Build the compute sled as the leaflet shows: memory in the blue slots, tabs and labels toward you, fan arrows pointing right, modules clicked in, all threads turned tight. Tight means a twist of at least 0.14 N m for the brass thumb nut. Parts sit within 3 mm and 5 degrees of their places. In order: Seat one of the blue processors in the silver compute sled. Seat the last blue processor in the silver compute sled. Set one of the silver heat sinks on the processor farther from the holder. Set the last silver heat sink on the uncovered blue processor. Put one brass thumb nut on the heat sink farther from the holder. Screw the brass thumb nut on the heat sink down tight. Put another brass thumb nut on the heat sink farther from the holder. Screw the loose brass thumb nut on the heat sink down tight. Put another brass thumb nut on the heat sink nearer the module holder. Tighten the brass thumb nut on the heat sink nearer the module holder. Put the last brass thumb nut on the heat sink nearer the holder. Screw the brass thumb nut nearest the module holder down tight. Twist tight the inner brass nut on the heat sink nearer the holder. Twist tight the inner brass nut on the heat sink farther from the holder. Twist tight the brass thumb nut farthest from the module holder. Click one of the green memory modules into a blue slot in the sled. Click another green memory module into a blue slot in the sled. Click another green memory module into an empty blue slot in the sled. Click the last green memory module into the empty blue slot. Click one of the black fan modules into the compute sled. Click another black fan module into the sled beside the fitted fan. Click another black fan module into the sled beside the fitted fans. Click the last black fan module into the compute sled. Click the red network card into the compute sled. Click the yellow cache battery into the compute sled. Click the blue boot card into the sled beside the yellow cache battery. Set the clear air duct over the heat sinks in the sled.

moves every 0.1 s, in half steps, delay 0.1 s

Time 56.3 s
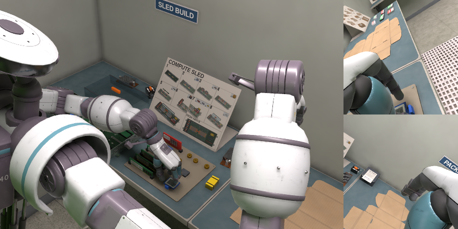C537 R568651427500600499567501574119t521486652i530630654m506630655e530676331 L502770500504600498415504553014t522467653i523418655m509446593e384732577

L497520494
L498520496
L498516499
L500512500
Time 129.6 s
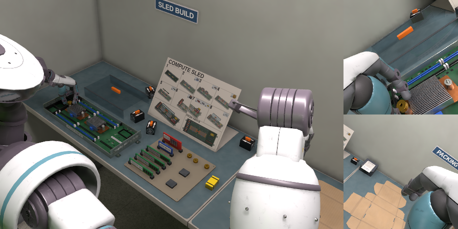C537 R565651402500600499567501574119t521486652i530630654m506630655e527677306 L380768627500600500433500426002t507457653i537425655m509445587e278668545

Lt512504499i489497499
Lt507497499i494504499
Lt504490498i499511498
Lt502487498i501513498
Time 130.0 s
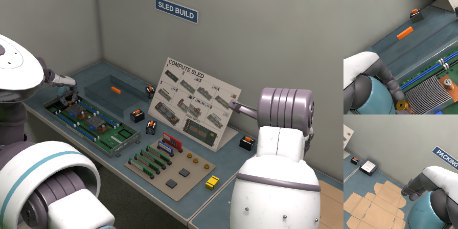C537 R565651402500600499567501574119t521486652i530630654m506630655e527677306 L380768627500600500433500426007t521461652i524422654m509445587e279668545

Lt499489497i502512497
Lt498489497
Lt498488497i504512496
Lt497488497i505513496
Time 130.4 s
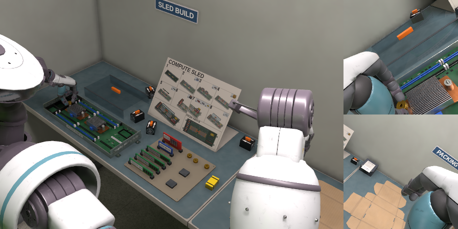C537 R565651402500600499567501574119t521486652i530630654m506630655e527677306 L381768627500600500433500426004t520459653i524423655m509445587e279668545

Lt497487498i505513497
Lt497486498i504514497
Lt498485498i503514497
Lt500485497i502514496
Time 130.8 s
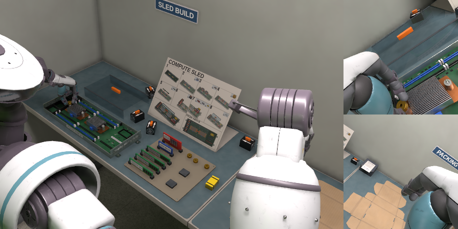C537 R565651402500600499567501574119t521486652i530630654m506630655e527677306 L381767627500600500433500426000t512456653i533427655m509445587e278668545

Lt502485498
Lt496498500i502501500
Lt495501500i504498500
Lt496502500i503497500
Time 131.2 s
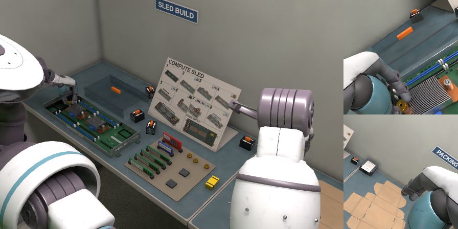C537 R565651402500600499567501574119t521486652i530630654m506630655e527677306 L380767627500600500433500426000t507453653i537430655m509445587e278668545

Lt501505500i499494500
Lt508508500i492492500
Lt514509500i488492500
Lt514507500i488495500
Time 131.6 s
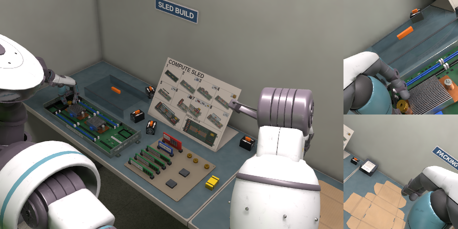C537 R565651402500600499567501574119t521486652i530630654m506630655e527677306 L380768627500600500433500426005t510459653i534422655m509445587e278668545

Lt509500499i493501499
Lt504492498i497508498
Lt502487497i500513497
Lt499488498i501513498
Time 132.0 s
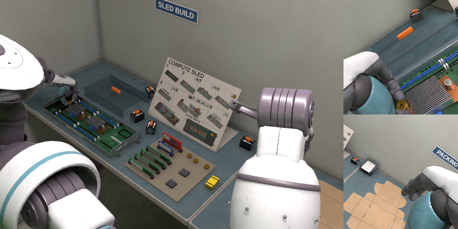C537 R565651402500600499567501574119t521486652i530630654m506630655e527677306 L380768627500600500433500426005t521460652i524422654m509445587e279668545

hold
Lt498489497i503512497
Lt498488497i505513496
Lt497487497i505513496
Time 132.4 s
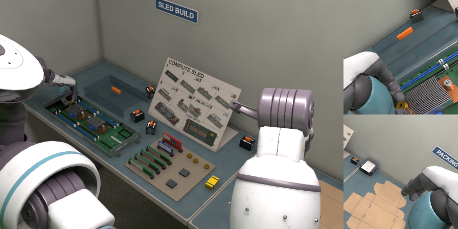C537 R565651402500600499567501574119t521486652i530630654m506630655e527677306 L381767627500600500433500426004t518459653i525423655m509445587e279668545

Lt498486497i505513496
Lt498486498i503513497
Lt500486498i502514497
Lt501486498
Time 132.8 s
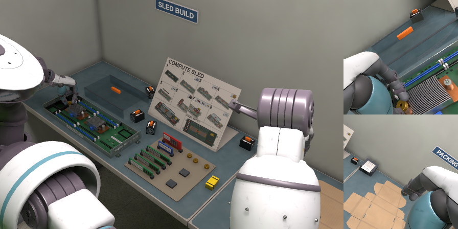C537 R565651402500600499567501574119t521486652i530630654m506630655e527677306 L380767627500600500433500426000t511455653i533427655m509445587e278668545

Lt497497500i503503500
Lt496500500i504500500
Lt496501500i505498500
Lt499504500i501496500
